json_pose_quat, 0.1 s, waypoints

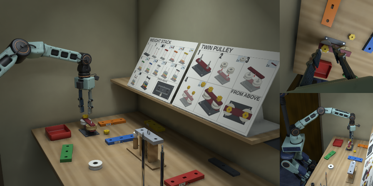R 674 91 121, 0 0 -100, 23 -97 0, 44. Camera -325 -1220 628, 72 65 -25, 67 -74 0
{"arm": {"position": [0.674, 0.091, 0.121], "rotation": [0.002, -0.993, -0.118, -0.002], "gripper": 0.044}}

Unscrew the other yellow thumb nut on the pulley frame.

{"arm": {"position": [0.673, 0.095, 0.099], "rotation": [0.001, -0.999, -0.034, -0.002]}}
